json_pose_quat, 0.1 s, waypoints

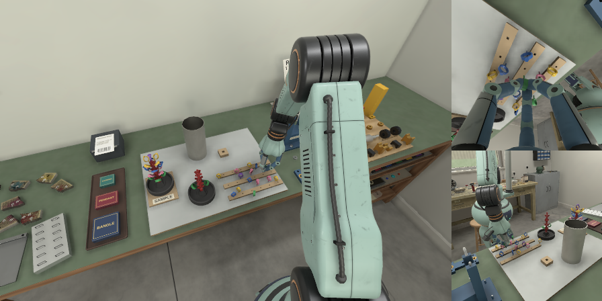R 381 -272 70, -5 19 -98, -97 24 10, 0, tips 0 -11 146, 5 2 146, -7 4 146. Base. Camera 37 164 736, 56 -40 -73, -58 -82 0
{"arm": {"position": [0.381, -0.272, 0.070], "rotation": [0.039, -0.609, 0.787, 0.092], "gripper": 0.000, "thumb": [0.000, -0.011, 0.146], "index": [0.005, 0.002, 0.146], "middle": [-0.007, 0.004, 0.146]}, "base": [0.000, 0.000, 0.000]}

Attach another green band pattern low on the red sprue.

{"arm": {"position": [0.381, -0.272, 0.109], "thumb": [0.000, -0.006, 0.144], "index": [-0.001, -0.001, 0.142], "middle": [0.001, -0.001, 0.142]}, "base": [0.000, -0.001, 0.000]}
